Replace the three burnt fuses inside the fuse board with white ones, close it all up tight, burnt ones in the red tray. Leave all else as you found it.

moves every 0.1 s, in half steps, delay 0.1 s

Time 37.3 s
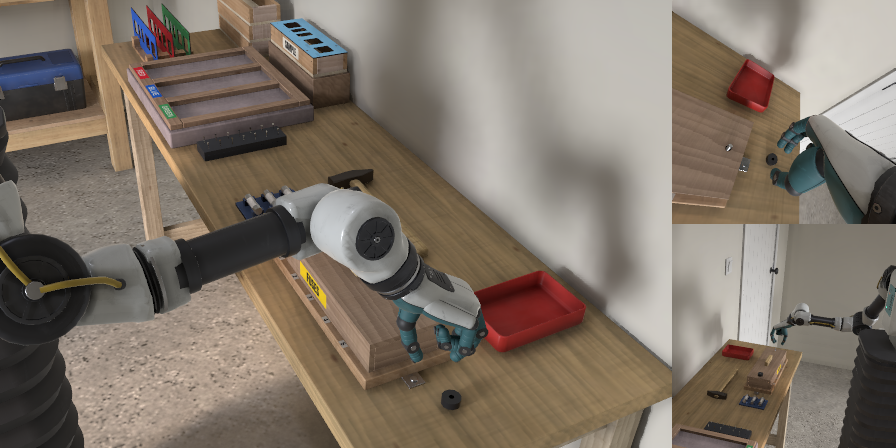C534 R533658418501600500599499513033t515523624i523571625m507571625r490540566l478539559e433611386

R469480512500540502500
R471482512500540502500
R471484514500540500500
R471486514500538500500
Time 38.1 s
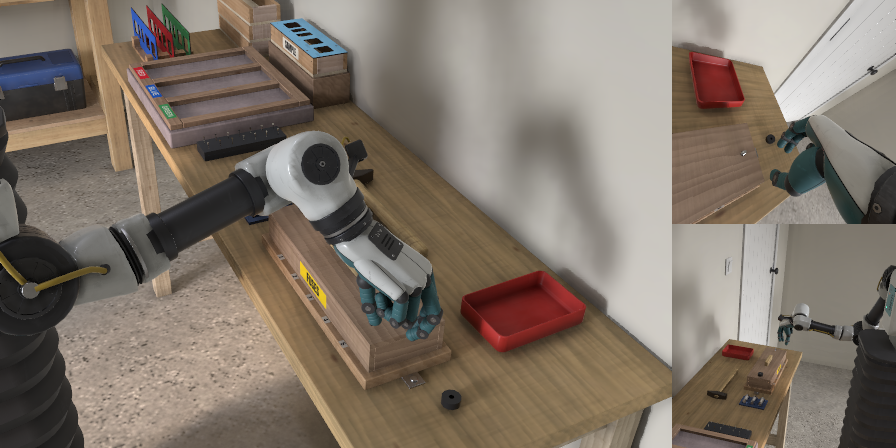C534 R521652422500600500590500455033t515523624i523571625m507571625r490540566l478539559e426618401

R473492513500538502500
R471492512498538500500
R471494512498540500500
R471494512500540500500
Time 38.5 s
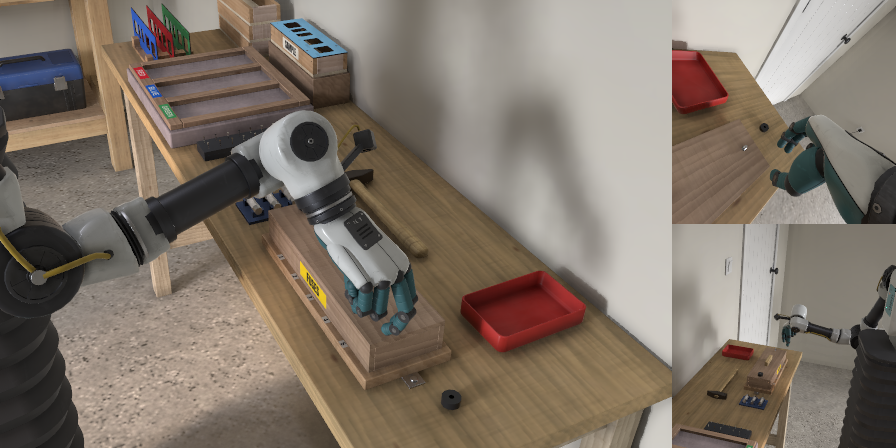C534 R515651425500600500573500432033t515523624i523571625m507571625r490540566l478539559e424619410

R471492514500538500500
R471492512500538500500
R471492512500538502500
R473492511500538502500
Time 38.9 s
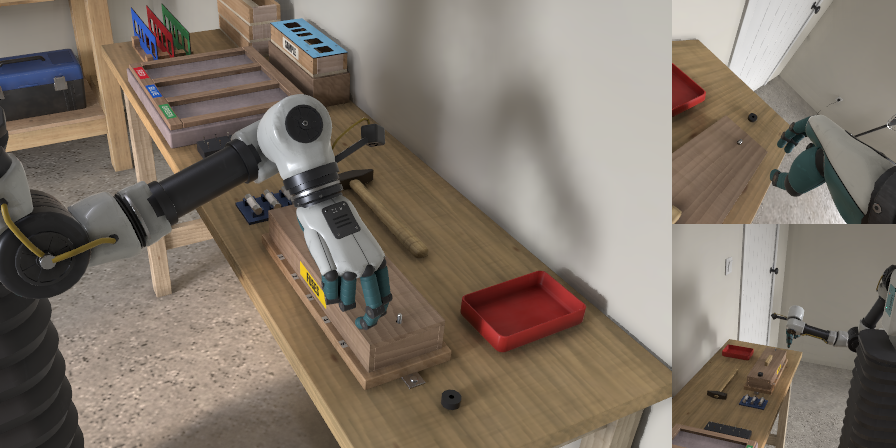C534 R509650427500600500550500414033t515523624i523571625m507571625r490540566l478539559e424619417

R475492511500536500500
R478494509500526500500
R484496505498516500500
hold
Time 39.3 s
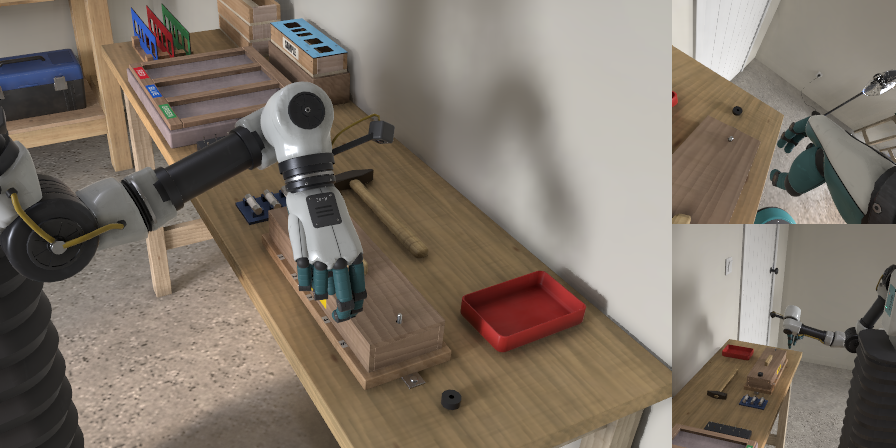C534 R504649429500600500528500404033t515523624i523571625m507571625r490540566l478539559e425618422

R496496502500502502500
hold
hold
hold
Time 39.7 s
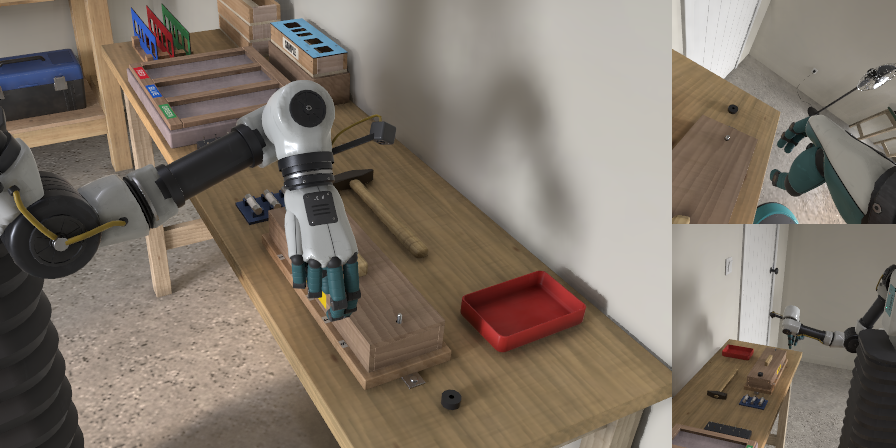C534 R504649429499600500527500404033t515523624i523571625m507571625r490540566l478539559e425618422

B499498505
B497494513
B495490523
B493486531
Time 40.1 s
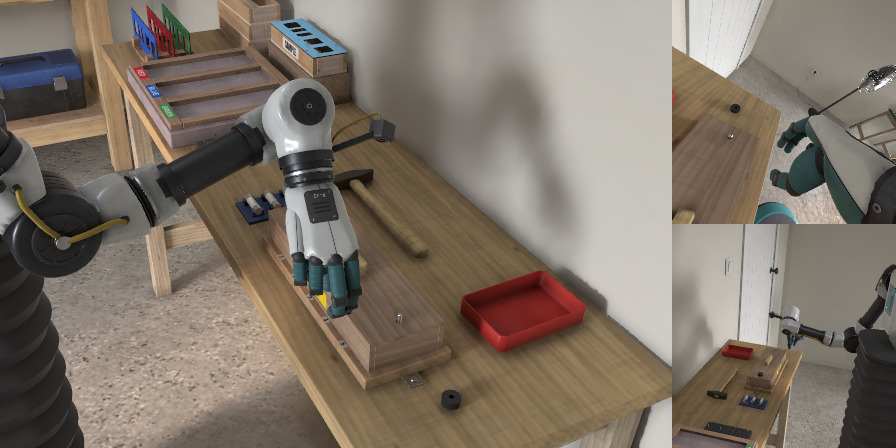C534 R504649432499600500530500405033t515523624i523571625m507571625r490540566l478539559e427618422

B491482540
B489478549
B487475557
R498496500 B486471564
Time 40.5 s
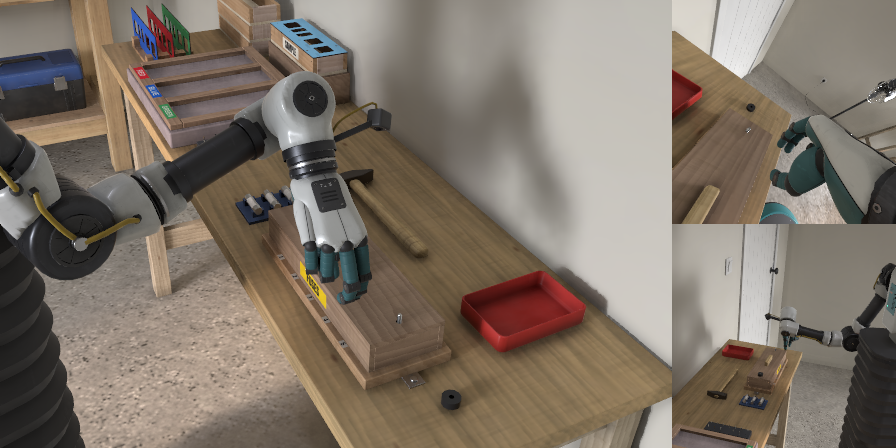C534 R507649440499600500542500409033t515523624i523571625m507571625r490540566l478539559e431618420

B485469569
B485467573
B484466576
B483464580
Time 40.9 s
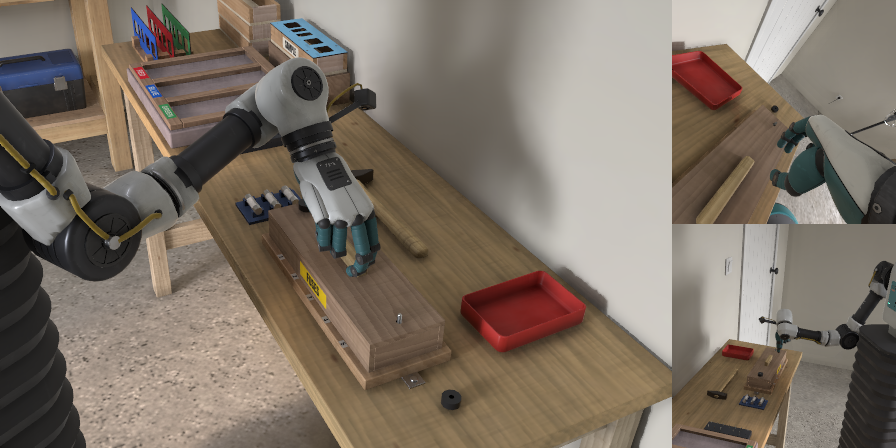C534 R508649455500600500560500420033t515523624i523571625m507571625r490540566l478539559e439618420

B483463581
B483462583
B483463582
B484465579
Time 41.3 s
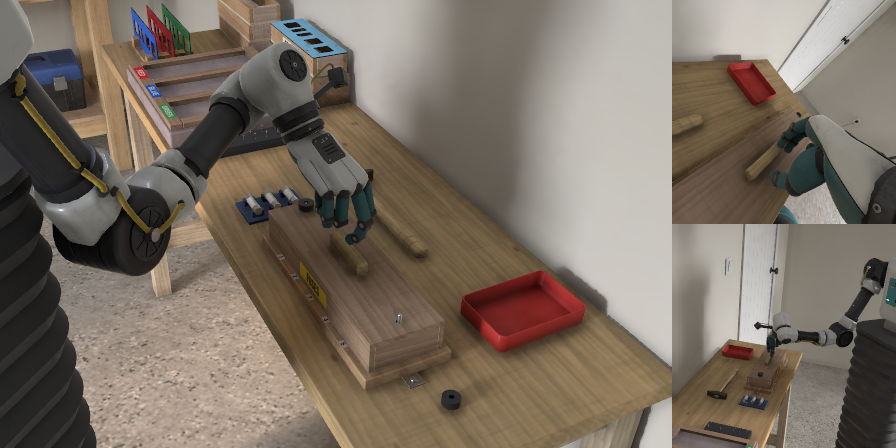C534 R505649474500600500580500440033t515523624i523571625m507571625r490540566l478539559e447618421

B485466576
B485467573
B486470567
B487473560
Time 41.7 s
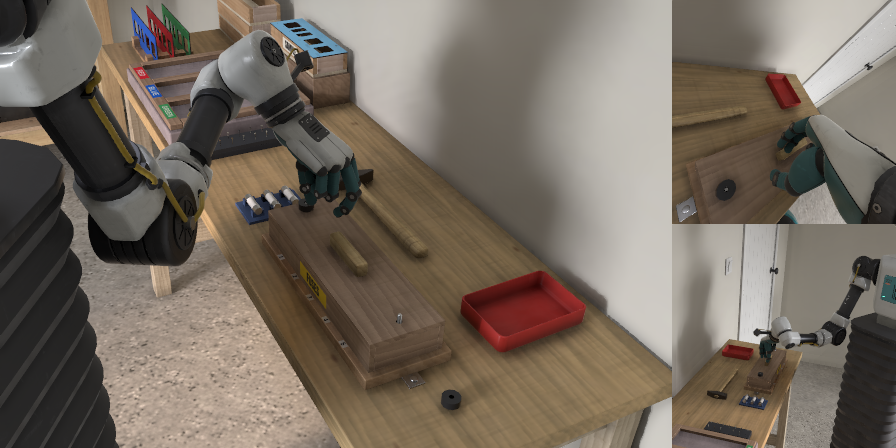C534 R500649487500600499590500456033t515523624i523571625m507571625r490540566l478539559e454618424

B488476554
B489479547
B491483538
B493487530
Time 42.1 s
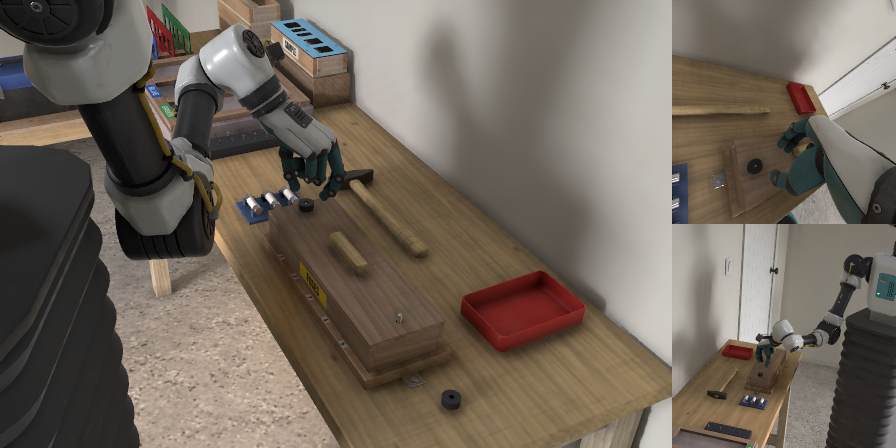C534 R494649496500600499596500471033t515523624i523571625m507571625r490540566l478539559e458618427

B496491520
B498495511
hold
hold
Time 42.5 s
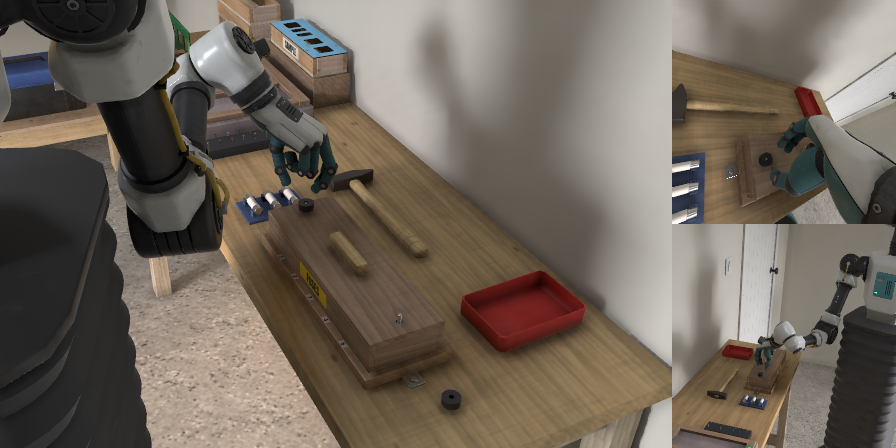C534 R492649500500600499597500476033t515523624i523571625m507571625r490540566l478539559e459618428

hold
hold
hold
R500498504
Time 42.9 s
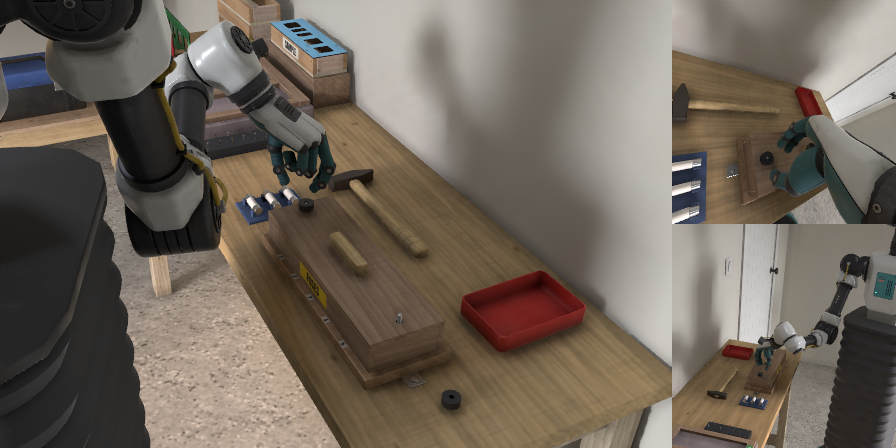C534 R492649500500600499597500476033t515523624i523571625m507571625r490540566l478539559e459618428

R499498510
R497496512502498500500
R497498510
R496498506
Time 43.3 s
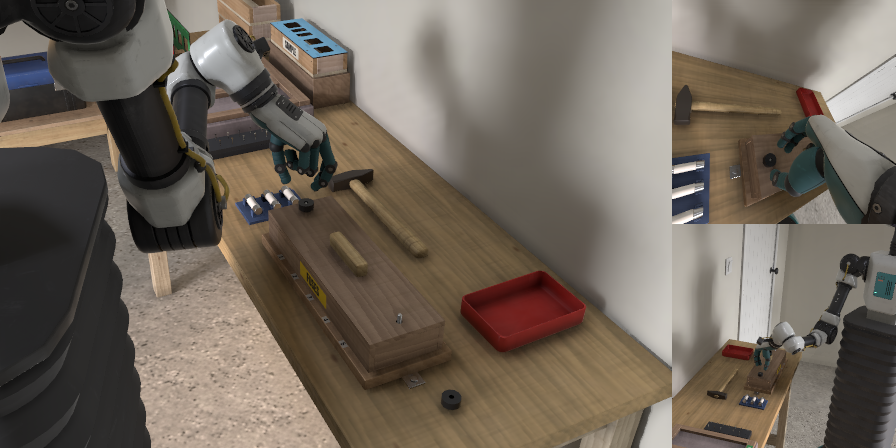C534 R492649502500600500597500477033t515523624i523571625m507571625r490540566l478539559e459617430

hold
hold
hold
R502504496t500499500m500501500
R506512492500502500500
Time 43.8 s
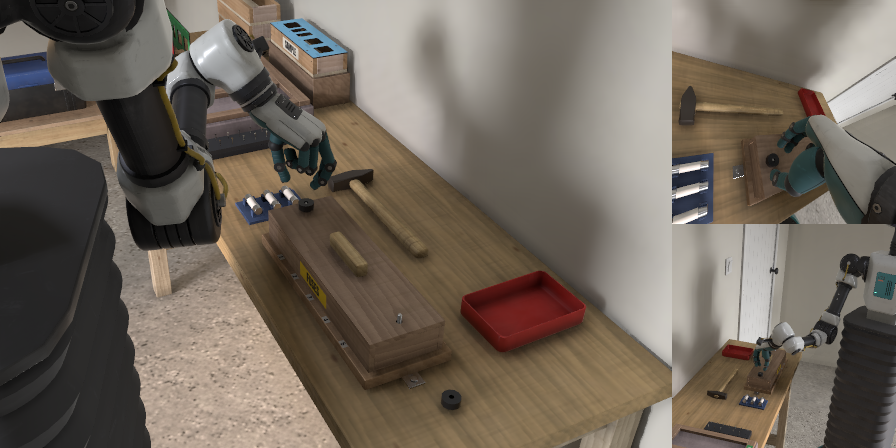C534 R492649503500600500597500477034t515523624i523571625m507571625r490540566l478539559e459617430

R509526489
R509536489500502498500
R506536492500502498500
R500528496
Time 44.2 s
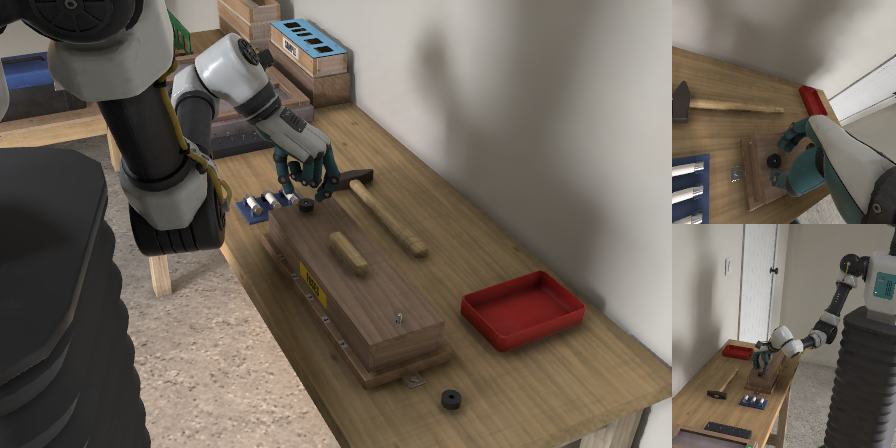C534 R494657501500600500597500475035t515522624i523571625m507572625r490540566l478539559e460618427

R498518498
R498510498
hold
hold
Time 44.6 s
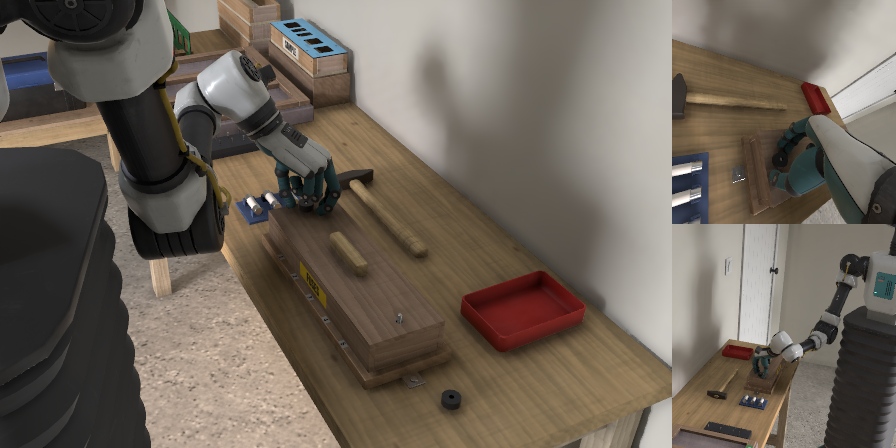C534 R494660501500600500597500475034t515522624i523571625m507572625r490540566l478539559e460618427

R498496496500498500500t500505500i500496500m500494500
R496492492500496500500t500511500i500489500m500488500
R498492492500496500500t500508500i500492500m500492500
R498494496500494500500t502522493i499490497m499490495r500500499l501500499
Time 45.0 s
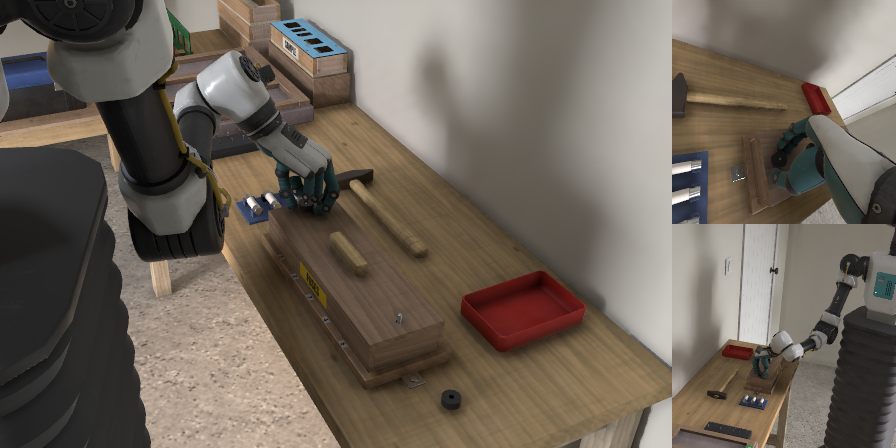C534 R494659500500600500597500477020t515529624i524564625m507564626r490540566l478539559e460618426

R498494498500482500500t505540479i497482492m499483490r500500497l501500497
R500494498500468500500t508550468i496475488m499478487
R502494498500462498500t508548468i496473487r500500497
R504492500502462498500t510549467i493471487m499479489r500500497l501500498
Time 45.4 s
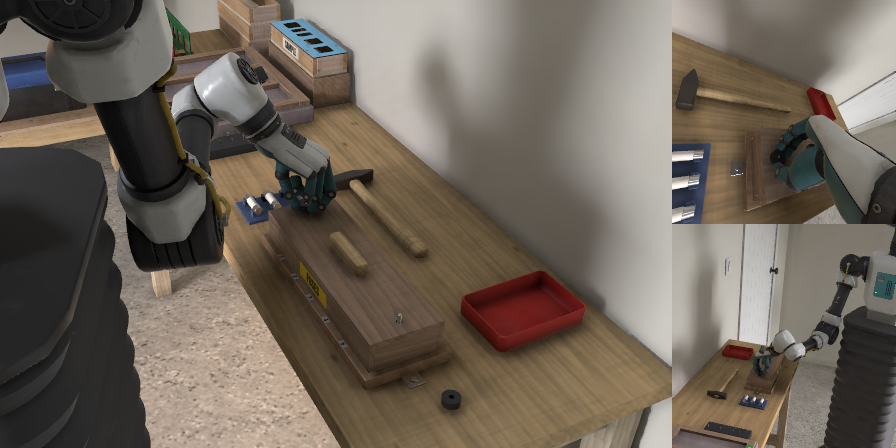C534 R493660499500600500600500496000t508541620i531561624m505549618r490540562l479539556e460620421

R506492502502462498500t515538477i488475489m500490495l501501498
R506496502500458500500t513528485i490478492m501490496r500500497l500500498
R506500504500432500500t510522489i493479493m500492497l500500498
R502502508502404502500t508518493i496481494m499492497r500501497l500500498
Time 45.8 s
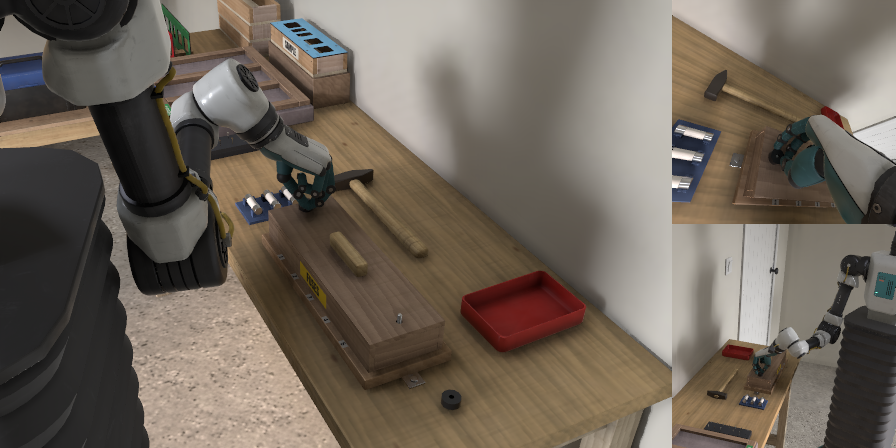C534 R495658499500600499597500524000t510546619i524562625m508552622r490540560l479540554e465622412

R496504506502390502500t507512496i498487496m498495499l500501498
R494504504500396500500t507504500i497492498m499498500r500501497l500501498
R492504502500432500500t507500501i497494498m499499500r500501498
R490506501502474502500t506499501i498494498m499500500l500501499
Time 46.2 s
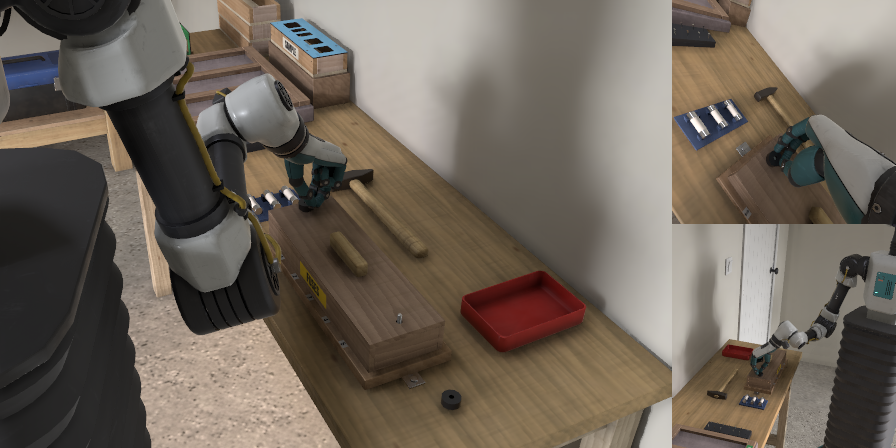C534 R496658500501600500557500582000t509543621i524562626m506554624r490541556l478541551e480620400

Rt506498501i499495498m500501500r500502500l500501500
Rt506497502i500495499r500501502l501500502
R494506498498502502500t505497502i500496499r500500502l500499501
R507506488498516502500t502499501i500499500r500499500
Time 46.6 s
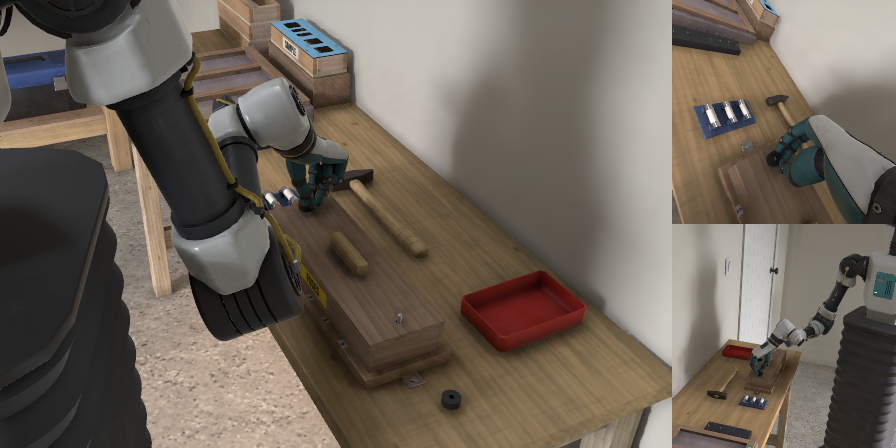C534 R496658500501600500552499585001t509543621i524563626m506556624r490542558l478541552e481620399

R519508475500532502500t500499500i499501500m499500500l500500499
R506508466500540502500t498496500i499503500m500503500
R482502471500540500500t498495500i499504499m500505500r500500499
R460496498500540500500t502487502i500506500m500512501r500498503l500500503
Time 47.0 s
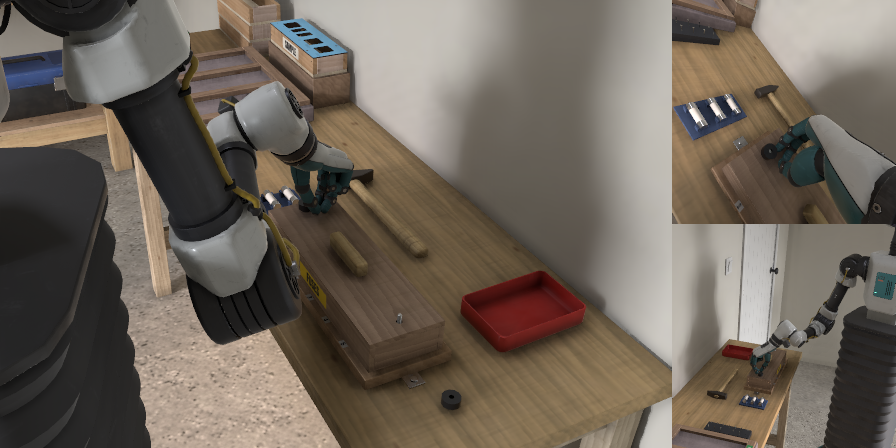C534 R496659495500600501572500569008t509540622i523566626m506559624r490542557l478541551e477621397

R447496529500540500500t504487502i500505499m500510501r500499506l500499503
R453498555500540500500t505489502i501501499l501497504
R467498568500540502500t503494501i501492498m501503500r500499503l501499505
R505496560500538502500i501491498m501497499r500500502
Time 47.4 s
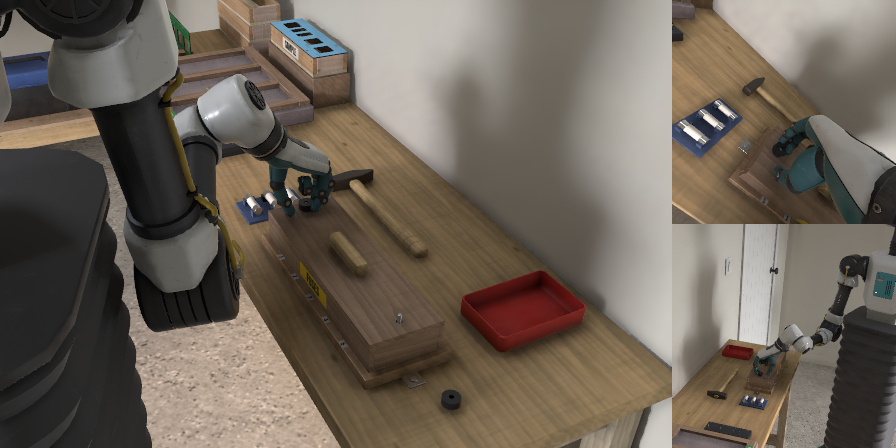C534 R490659501501600500588499547033t513527624i524574626m504575627r490540562l479539555e461622412

R540498536498538500500t501498500i500496500m501493498r500500502
R554496493500540500500i500499501r500500502l500500502
R542496456502540500500m501500500r500500502
R519496435500540500500
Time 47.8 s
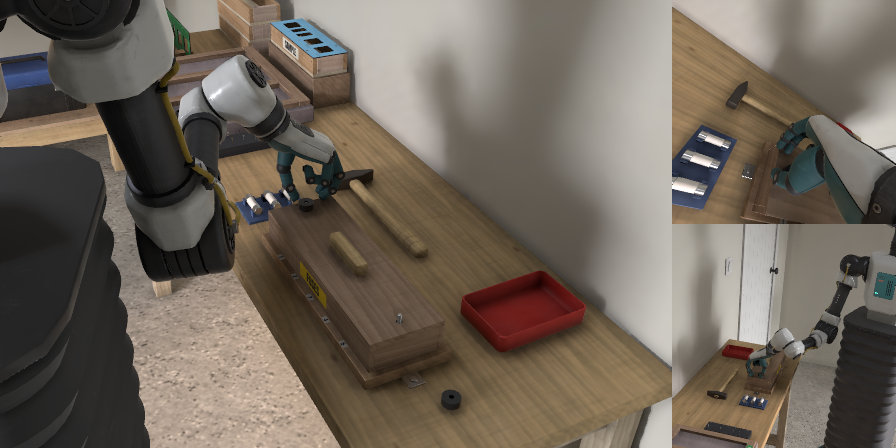C534 R497659505500600500598500521030t516524624i524569625m506569625r490540565l479539559e465620419

R492498430498540500500t495502500
R463498450498538498500
R443496487500538498500t492509499
R451496529498534500500t498502500
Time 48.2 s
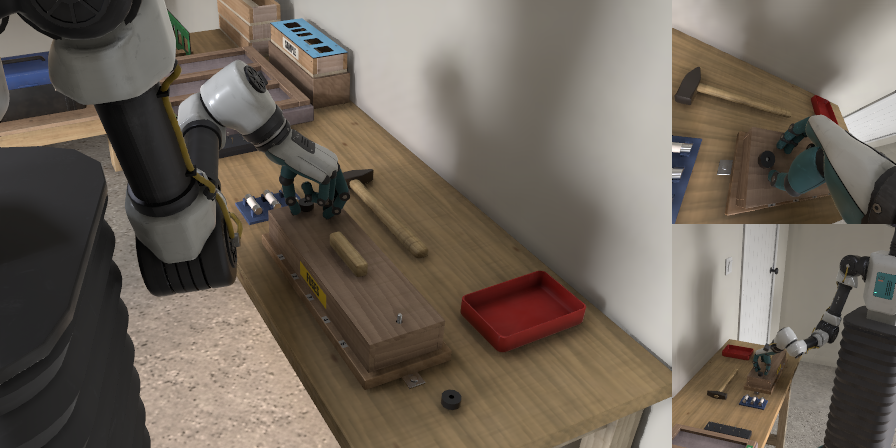C534 R494659495500600501600500492031t515523624i524569626m507569625r490540565l479539560e459621418

R477498557498528500500t501500500
R504498568500516500500
R519496563i501491498
R536496536i500493498m501494499
